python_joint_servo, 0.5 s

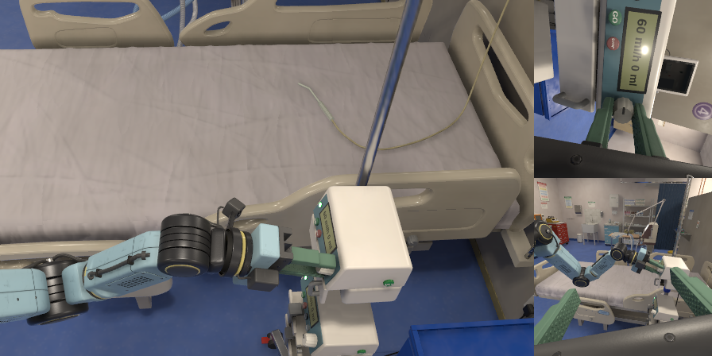R joints 52 27 -16 94 -58 84 -58, 443 -107 1426, -17 98 -7, 95 19 25, 110. L joints 14 27 5 122 21 -66 -86, 540 347 1248, 94 0 -35, 34 -12 93, 24. Torso joints 503. Camera 406 -25 1928, 8 62 -78, 100 -8 4
right.servo_j([0.900, 0.476, -0.276, 1.640, -1.012, 1.465, -1.013])
right.gripper.move(0.110)
left.servo_j([0.241, 0.469, 0.089, 2.131, 0.368, -1.144, -1.497])
left.gripper.move(0.024)
torso.move(0.503)

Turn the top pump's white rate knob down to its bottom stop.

left.servo_j([0.241, 0.463, 0.091, 2.132, 0.365, -1.145, -1.486])
left.gripper.move(0.018)
